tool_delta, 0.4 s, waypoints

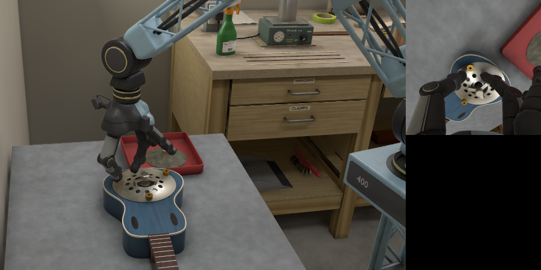R -132 690 1131, -1 100 0, 63 1 78, 31, tips 0 -27 176, 30 124 157, 0 28 178, -30 125 157. Camera 780, 3 46 89, 100 -7 0

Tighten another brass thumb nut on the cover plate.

R503498486500500479495t500502500i500500500m500497500r500500500
